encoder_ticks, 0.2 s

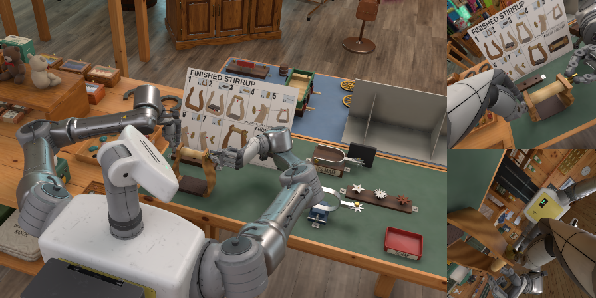R joints 78 26 -104 42 10 109 -31, 624 22 170, -19 98 3, -98 -19 0, 0, tips 17 43 133, 18 63 135, 7 49 68, -11 47 60. L joints 60 55 -47 122 62 -90 78, 618 156 160, -19 -18 -97, -98 -3 20, 0, tips 17 -43 133, 17 -65 135, 7 -49 67, -11 -47 60. Torso joints 725. Base. Camera -523 -393 1183, 74 24 -63, 34 -94 3
2932,2349,869,2524,2165,3287,1698,0,17,43,133,18,63,135,7,49,68,-11,47,60,2728,2671,1513,3438,2757,1026,2930,0,17,-43,133,17,-65,135,7,-49,67,-11,-47,60,725,0,0,2048

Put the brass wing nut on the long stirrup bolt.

2932,2349,869,2524,2165,3287,1698,12,15,32,134,17,71,135,7,48,75,-11,46,65,2728,2671,1513,3438,2757,1026,2931,0,21,-82,111,27,-18,105,7,-49,67,-11,-47,60,725,0,0,2048
